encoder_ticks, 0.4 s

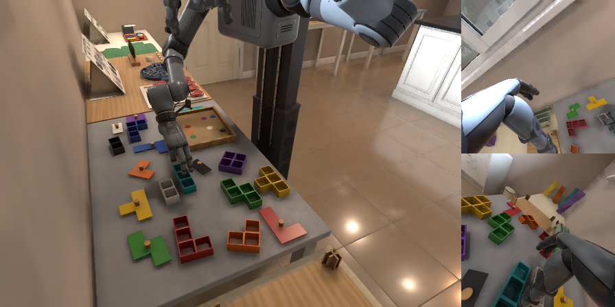R joints 33 16 -60 87 47 -48 -16, 485 132 114, 2 8 -100, 24 97 8, 94, tips 17 -9 123, 29 101 125, 6 102 125, -13 40 67. L joints 27 81 8 125 78 -94 40, 507 332 571, 0 0 -100, -100 0 0, 96, tips 17 13 122, 29 -106 123, 6 -107 125, -13 -40 67. Torso joints 888. Base. Camera 801 772 674, -50 -62 -61, -77 63 0
2429,2230,1362,3035,2580,1504,1869,94,17,-9,123,29,101,125,6,102,125,-13,40,67,2351,2970,2144,3473,2941,973,2509,96,17,13,122,29,-106,123,6,-107,125,-13,-40,67,888,0,0,2048

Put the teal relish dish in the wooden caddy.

2421,2197,1340,2935,2599,1574,1813,58,17,10,124,27,81,125,6,82,125,-13,40,67,2351,2970,2145,3474,2941,973,2509,96,17,13,122,29,-106,123,6,-107,125,-13,-40,67,888,0,0,2048
